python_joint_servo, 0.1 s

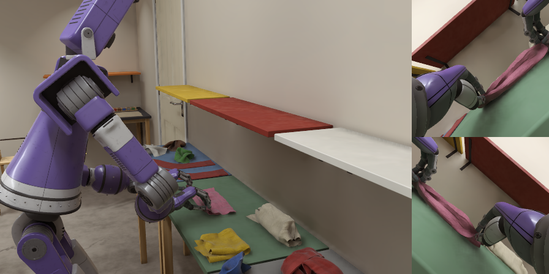R joints 55 14 -107 81 -56 -84 110, 449 40 33, 79 1 -61, 59 19 78, 0, tips 16 41 123, 21 56 125, 4 55 124, -13 51 122. L joints -1 9 8 91 -31 21 32, 448 254 32, 79 0 -61, -60 19 -78, 0, tips 16 -42 122, 21 -56 124, 4 -56 124, -13 -53 122. Torso joints 491. Base. Camera 17 -1287 605, 31 93 -22, 95 -32 -2
right.servo_j([0.955, 0.239, -1.870, 1.419, -0.983, -1.465, 1.914])
right.gripper.move(0.000)
right.move_thumb(0.016, 0.041, 0.123)
right.move_index(0.021, 0.056, 0.125)
right.move_middle(0.004, 0.055, 0.124)
right.move_ring(-0.013, 0.051, 0.122)
left.servo_j([-0.019, 0.161, 0.131, 1.585, -0.542, 0.367, 0.556])
left.gripper.move(0.000)
left.move_thumb(0.016, -0.042, 0.122)
left.move_index(0.021, -0.056, 0.124)
left.move_middle(0.004, -0.056, 0.124)
left.move_ring(-0.013, -0.053, 0.122)
torso.move(0.491)
base.move(0.000, 0.000, 0.000)

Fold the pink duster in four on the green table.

right.move_thumb(0.016, 0.043, 0.122)
right.move_index(0.021, 0.054, 0.124)
right.move_middle(0.004, 0.057, 0.124)
right.move_ring(-0.013, 0.055, 0.122)
left.servo_j([-0.019, 0.163, 0.131, 1.586, -0.542, 0.365, 0.558])
left.move_thumb(0.016, -0.041, 0.122)
left.move_index(0.021, -0.057, 0.124)
left.move_middle(0.004, -0.059, 0.125)
left.move_ring(-0.013, -0.057, 0.122)
